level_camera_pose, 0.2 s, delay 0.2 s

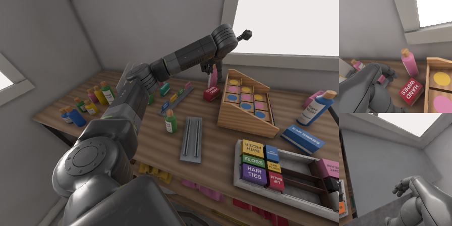R 570 214 -67, -1 100 0, 95 0 32, 56, tips 15 11 124, 24 82 125, 6 82 125, -10 40 66, -21 39 59. L 190 327 575, 21 98 5, 27 -1 -96, 70, tips 15 -4 125, 24 -89 125, 6 -90 126, -10 -40 66, -21 -40 59. Base. Head 52 40. Camera 497, -7 70 71, 99 10 0
R643554233499600500595500532056t500500500i500500500m500500500r500500500l500500500 L548582394521598505527499404070t500500500i500500500m500500500r500500500l500500500 B500500500 E500500

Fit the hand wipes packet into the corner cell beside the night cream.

Rl500500499 L550598403520597513555500416070 E499500
